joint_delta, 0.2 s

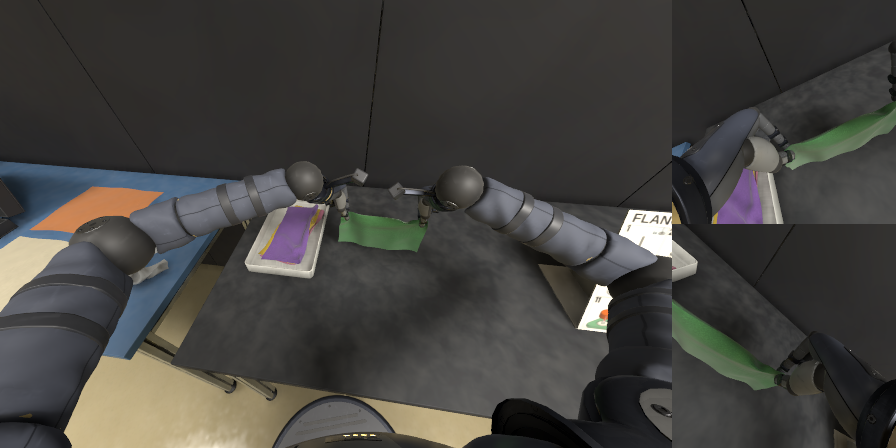R joints 56 60 -53 122 40 -93 65, 518 -299 156, 2 -10 -100, 96 -28 4, 0, tips 14 39 125, 16 52 126, 6 45 63, -10 43 56, -22 42 51. L joints 79 15 -83 91 52 -62 70, 575 -103 154, -5 -30 -95, -96 28 -4, 0, tips 16 -38 125, 17 -52 126, 7 -45 62, -10 -42 56, -22 -42 51. Torso joints 688. Base. Head -8 46. Camera 130 -12 581, 69 -10 -72, -14 -99 0

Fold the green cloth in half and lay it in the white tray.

R487507500511504503510500t504525490i505476489m500500500r500500499l501499501 L491507497515497496508501t501476490i504522490m500501501r500500500l501501500 B500500500
